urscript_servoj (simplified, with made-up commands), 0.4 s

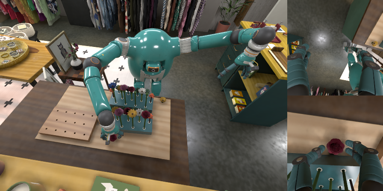R joints 116 56 -109 61 -63 74 -66, 630 -295 48, 0 0 -100, -5 -100 0, 52, tips 0 -35 146, 12 34 147, -12 35 147. L joints 136 94 -84 91 -66 115 -60, 426 395 323, 0 0 -100, 0 -100 0, 126, tips 0 75 145, 12 -74 147, -12 -74 147. Torso joints 433. Base. Camera 924 -177 823, -61 9 -79, 9 100 5
right: servoj([2.0226, 0.9858, -1.9017, 1.0581, -1.0966, 1.2894, -1.1456])
right: rq_move(150)
right: set_thumb([0.000, -0.035, 0.146])
right: set_index([0.012, 0.034, 0.147])
right: set_middle([-0.012, 0.035, 0.147])
left: servoj([2.3732, 1.6453, -1.4738, 1.5912, -1.1498, 2.0040, -1.0434])
left: rq_move(0)
left: set_thumb([0.000, 0.075, 0.145])
left: set_index([0.012, -0.074, 0.147])
left: set_middle([-0.012, -0.074, 0.147])
set_torso([0.433])
set_base([0.000, 0.000, 0.0000])

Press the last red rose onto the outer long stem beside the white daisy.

right: servoj([2.0105, 0.9834, -1.9009, 1.0602, -1.1007, 1.2753, -1.1429])
right: rq_move(200)
right: set_thumb([0.000, -0.027, 0.146])
right: set_index([0.012, 0.026, 0.147])
right: set_middle([-0.012, 0.026, 0.147])
